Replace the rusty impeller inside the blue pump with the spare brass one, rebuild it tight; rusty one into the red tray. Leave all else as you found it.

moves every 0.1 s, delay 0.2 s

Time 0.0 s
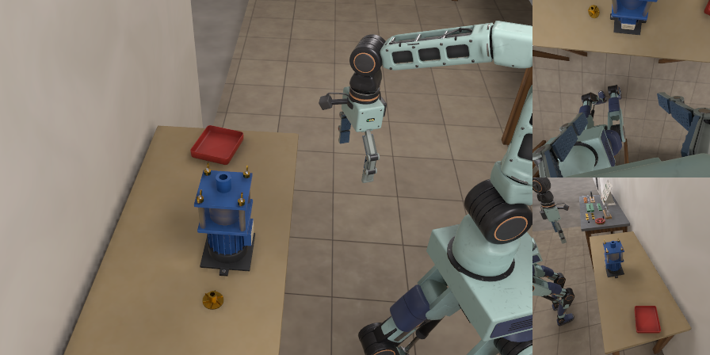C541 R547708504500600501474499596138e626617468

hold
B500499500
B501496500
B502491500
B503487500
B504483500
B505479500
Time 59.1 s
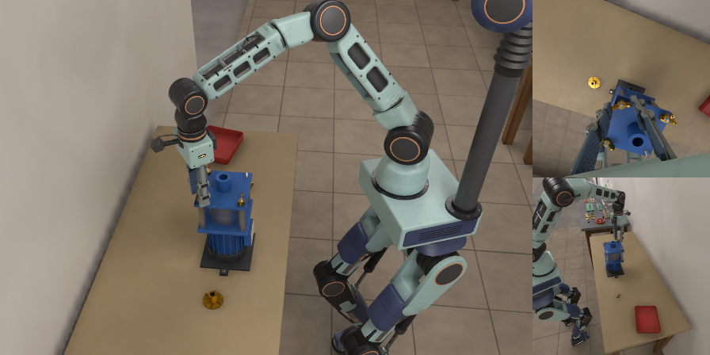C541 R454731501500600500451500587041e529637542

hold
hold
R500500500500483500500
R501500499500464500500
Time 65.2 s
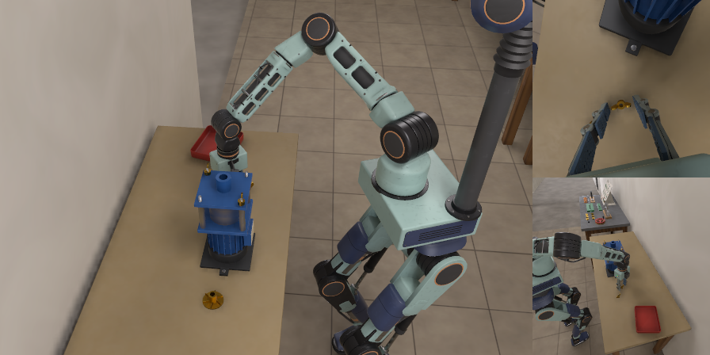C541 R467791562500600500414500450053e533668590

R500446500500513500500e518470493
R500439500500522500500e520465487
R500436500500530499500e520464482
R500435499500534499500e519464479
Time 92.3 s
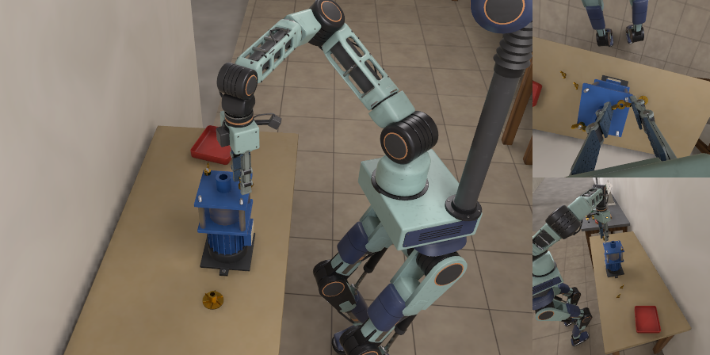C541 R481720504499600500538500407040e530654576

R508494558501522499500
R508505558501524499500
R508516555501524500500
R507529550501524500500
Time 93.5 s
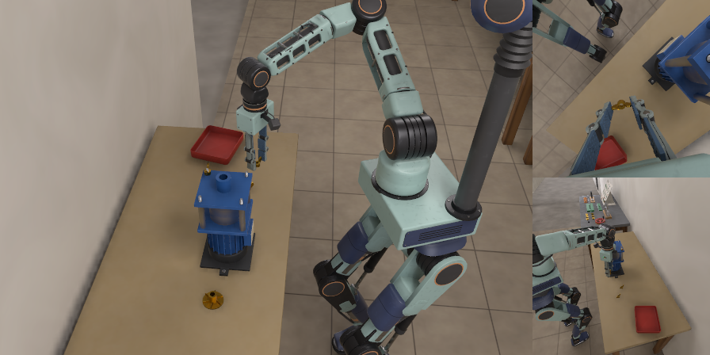C541 R488753558500600500438500421040e562660600

R501556501501520501500e482520504
R500549500501515501500e482520503
R500540500500509500500e485519503
R500531500500504500500e489516503
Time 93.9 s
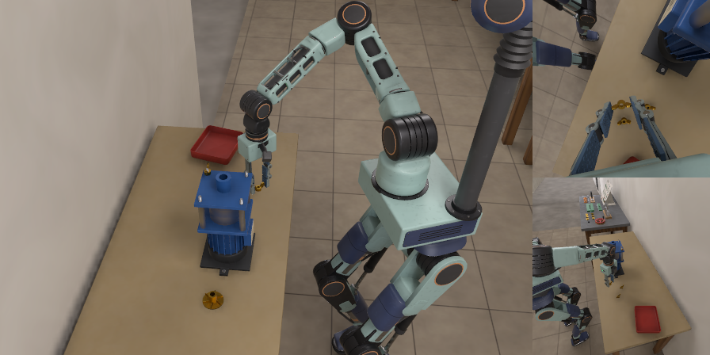C541 R488779560500600500417500445040e556669603

R500524500
R500515500
R500510500
hold
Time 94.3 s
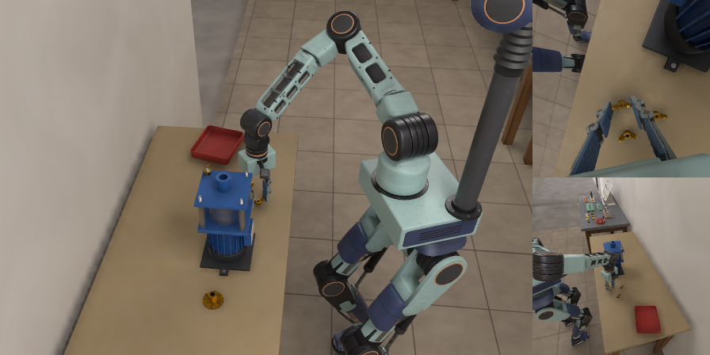C541 R488792560500600500414500449040e549677604

R500502500
hold
hold
R500502500500501500513
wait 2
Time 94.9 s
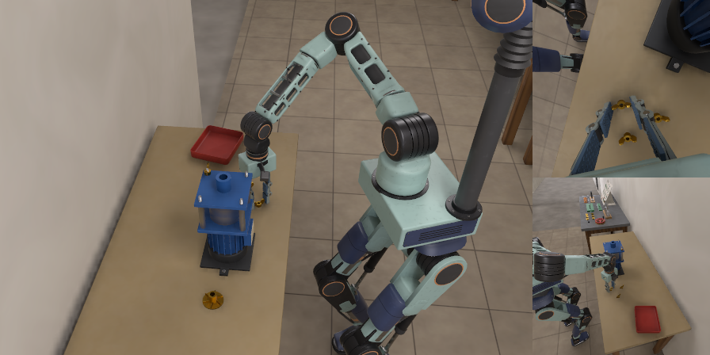C541 R488793560500600500414500449040e549677604

hold
hold
hold
R500493500
R500484500
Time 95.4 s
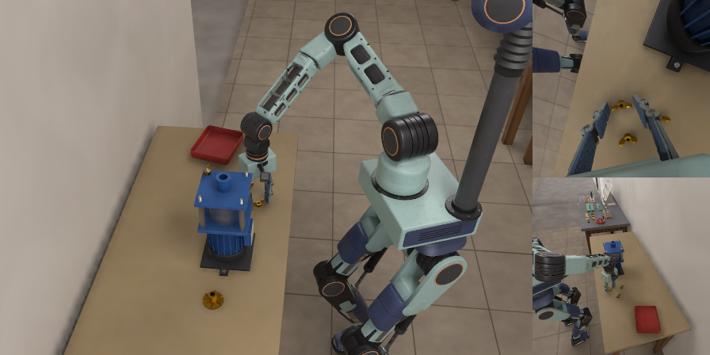C541 R488794560500600500413500450053e549677604

R500471500500502500500e511484498
R499459500500507500500e516478497
R498446499500520500500e517468491
R497440497500532500500e516462485
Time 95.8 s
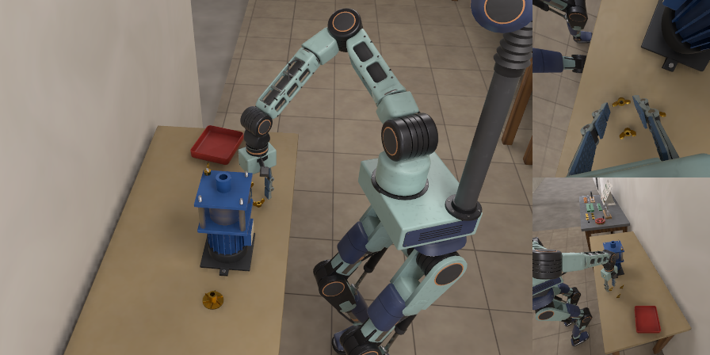C541 R488787559500600500413500451053e552673603

R495438495500540500500e514459480
R492437493500545500500e511459475
R489438490500546499500e506461471
R486439486500546499500e502463467
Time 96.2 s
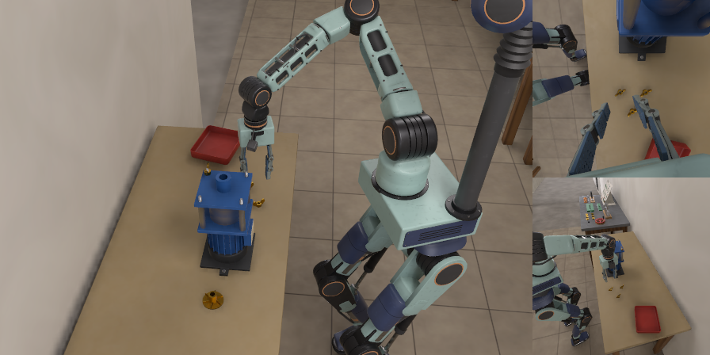C541 R487761558499600500400499492053e559657597

R482442482500545500500e497467464
R477444478500546500500e492471461
R471451472500546500500e482478461
R466459467501545500500e474485462
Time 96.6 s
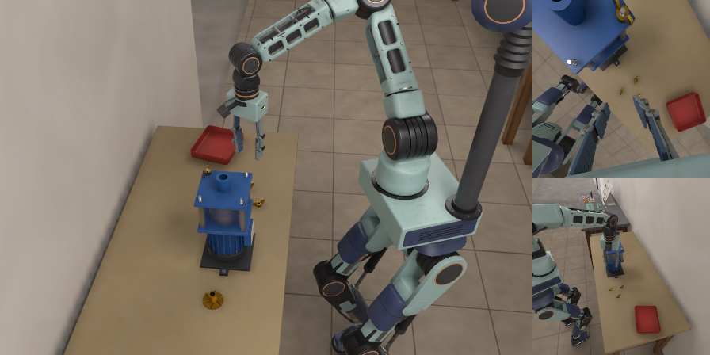C541 R481734553500600500418500557053e561641583

R461473462501545500500e465493464
R460490460500542501500e461502470
R466510466500533501500e463509479
R475525475500522501500
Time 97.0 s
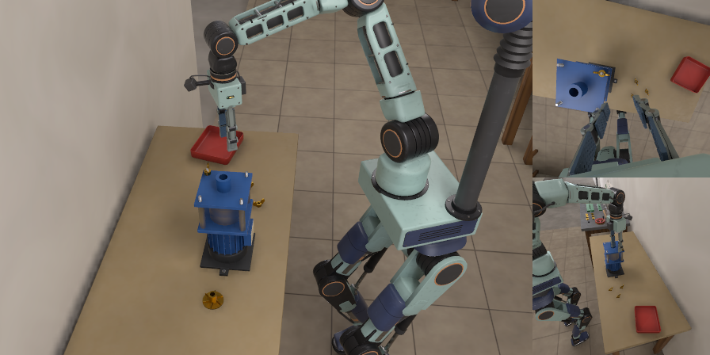C541 R468717539501600500472500596053e550634567

R485532487500511501500
R494530495500504501500
R499523500
R501514501500500501476
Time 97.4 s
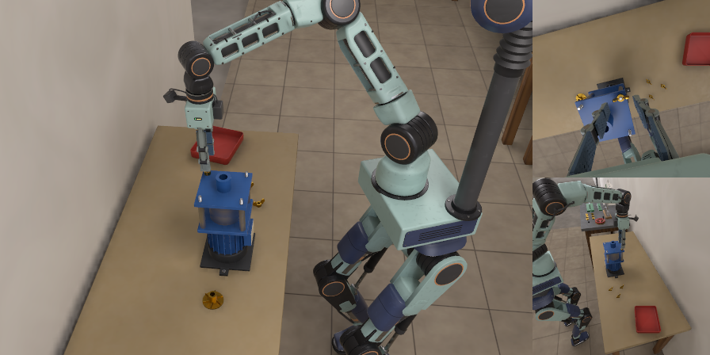C541 R456727527501600500508500600053e535639560

R500507500
hold
hold
hold
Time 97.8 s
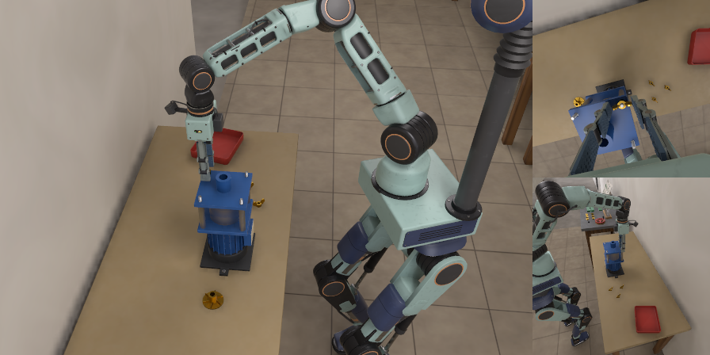C541 R456732527500600501509499600041e535640560

hold
hold
hold
R500500499499484500500e499505508
R500500499499467500500
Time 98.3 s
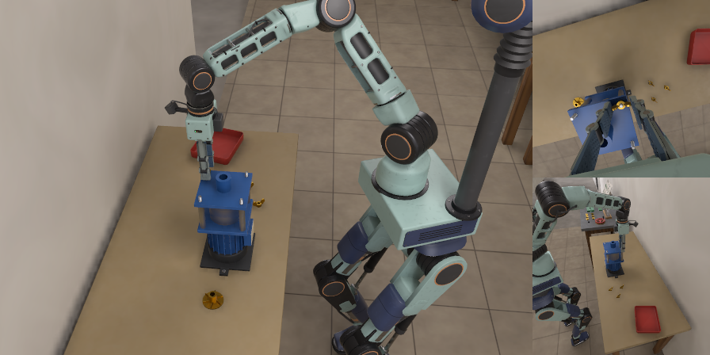C541 R456732527500600501509499600040e535640560

R500500499499456499500
R500500498499451499500e495514516
R500500498499449499500
R500500498499449499500e494516517
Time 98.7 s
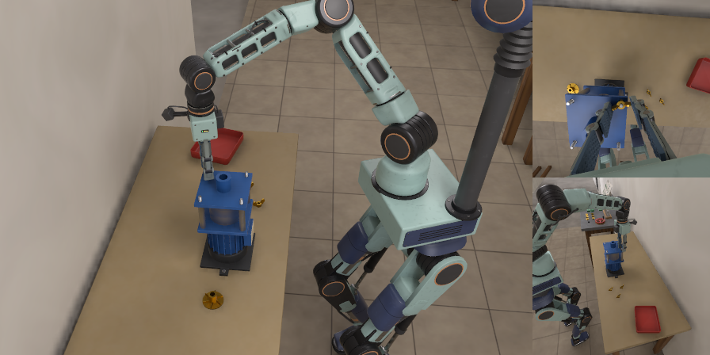C541 R456732527500600501460499592040e533644566

R500500498499449499500
R500500498498448499500
R500500498498448498500e493519514
R500500498499448498500
